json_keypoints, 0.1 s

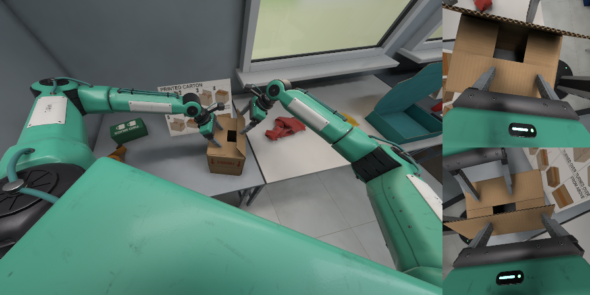R 605 104 1059, -14 51 -85, 96 28 1, 110. L 521 186 1014, 14 -48 -86, -96 -28 0, 90. Base. Camera 121 26 1566, 52 20 -83, 36 -93 0
{"right": {"points": [621.9, 43.1, 1161.2, 542.5, 85.8, 1058.9, 666.7, 122.5, 1059.7]}, "left": {"points": [503.8, 243.6, 1117.4, 468.0, 169.9, 1013.7, 574.0, 201.2, 1013.8]}, "base": [0.0, 0.0, 0.000]}

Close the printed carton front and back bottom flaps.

{"right": {"points": [614.1, 66.4, 1136.9, 535.2, 109.8, 1034.6, 659.2, 145.8, 1035.7]}, "left": {"points": [503.7, 243.1, 1112.3, 467.5, 169.4, 1008.8, 573.5, 200.6, 1008.6]}}
